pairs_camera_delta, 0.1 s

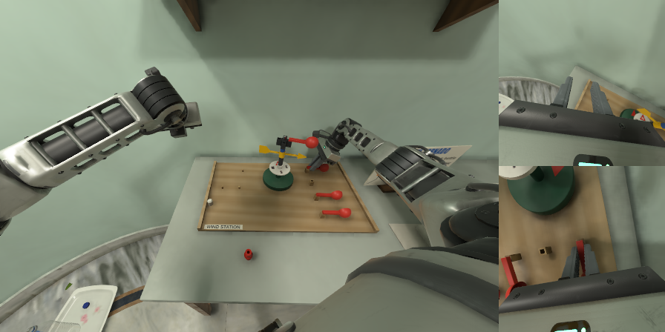R 278 3 735, -41 67 62, 2 -67 74, 11. L -193 -117 485, -21 -3 98, 96 -19 20, 35. Base. Head -26 43. Camera 546, 0 -73 -68

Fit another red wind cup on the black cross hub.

R: position x=+0 y=-1 z=-1 rotation rx=+0.1 ry=+0.0 rz=+0.0 grip=-11 | base forward=+0 left=+0 turn_left=+0.0
